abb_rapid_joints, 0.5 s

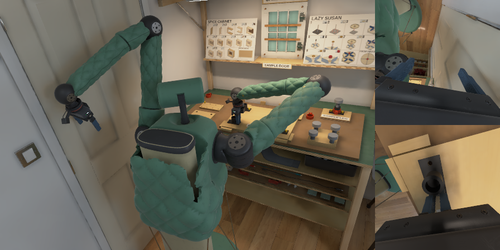R joints 110 36 -113 118 -81 73 -5, 651 -68 54, 0 0 -100, 99 -12 0, 12. L joints 157 -3 24 134 20 84 13, -120 424 427, 32 12 -94, 6 99 15, 110. Torso joints 574. Base. Camera -825 -530 991, 74 44 -51, 43 -89 -14
T_ROB_R: MoveAbsJ [109.6,35.6,-112.5,118.2,-81.2,73.2,-4.9], vmax, fine, tool0;
T_ROB_R: g_MoveTo 11.8;
T_ROB_L: MoveAbsJ [157.4,-3.3,24.0,134.4,20.0,83.8,12.7], vmax, fine, tool0;
T_ROB_L: g_MoveTo 110.0;
Set_torso [574.0];
Set_base [0.0,0.0,0.0];

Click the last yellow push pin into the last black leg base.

T_ROB_R: MoveAbsJ [109.9,35.8,-112.2,118.2,-80.6,73.6,-5.1], vmax, fine, tool0;
T_ROB_R: g_MoveTo 26.8;
